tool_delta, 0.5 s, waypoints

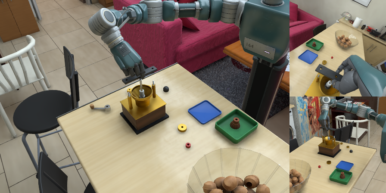R -59 569 750, 21 97 15, 55 1 -84, 9, tips 15 31 124, 15 64 125, 7 45 63, -10 43 56, -22 41 51. Camera 796, -5 67 74, 100 7 0

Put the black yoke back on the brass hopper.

R497500512500500500491t502518494i503481493m500500500r500500500l500500500
